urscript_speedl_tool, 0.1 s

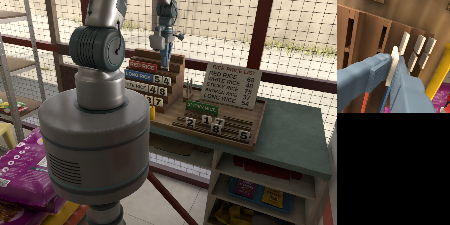R -3 381 1265, 0 100 -1, -40 -1 -92, 5. Base. Camera 594, 2 45 89, 100 -5 0

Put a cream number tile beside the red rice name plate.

speedl(in_tool([-0.071, -0.073, 0.066, 0.00, 0.00, 0.00]), a=5)
rq_move(255)
set_base([0.000, 0.000, 0.00])
